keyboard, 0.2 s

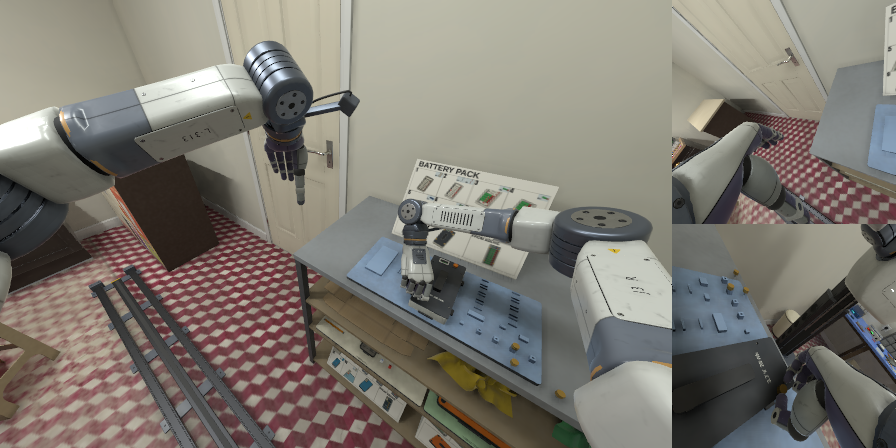R 224 520 401, 0 100 -1, -3 -1 -100, 7, tips 18 31 107, 18 63 107, 6 43 74, -10 40 66, -21 39 60. L -83 218 446, 0 100 0, 23 0 -97, 96, tips 15 12 123, 21 -106 124, 4 -106 125, -13 -107 122, -28 -104 102. Base. Camera 559, 0 58 81, 100 0 0

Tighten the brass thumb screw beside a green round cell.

R> x7 thumb 0 5 0 index 0 -5 1
